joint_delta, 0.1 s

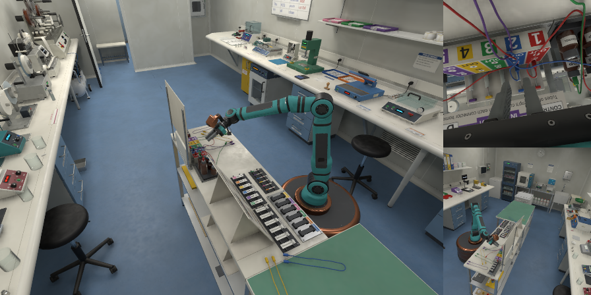R joints 39 6 105 67 44 -90, 746 -364 117, 84 15 -51, -17 98 0, 20. Camera 1104 882 981, -28 -76 -59, -94 35 -1

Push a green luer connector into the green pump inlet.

R533482445261636645502
